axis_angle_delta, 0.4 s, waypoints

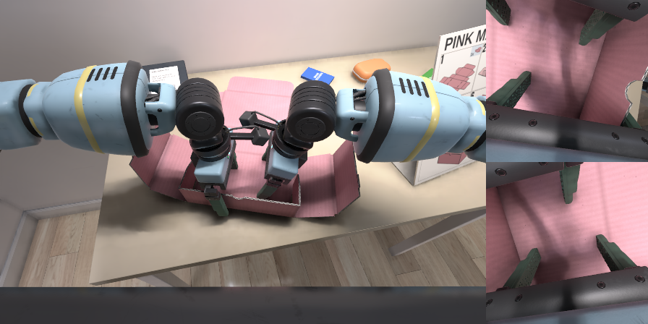R 466 -50 817, 4 26 -96, 99 -15 0, 89. L 436 32 820, -9 -16 -98, -99 15 7, 109. Base. Head 0 56. Camera 190 0 1274, 56 0 -83, 0 -100 0

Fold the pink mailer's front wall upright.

right position: 1.7 -2.0 4.7; rotation: -0.92 0.35 0.19 4.2; gripper: 9.0
left position: 0.2 0.1 -1.9; rotation: 0.17 0.98 -0.02 2.5; gripper: 11.0
base: 0.0 0.0 0.0
head: 0.1 0.0
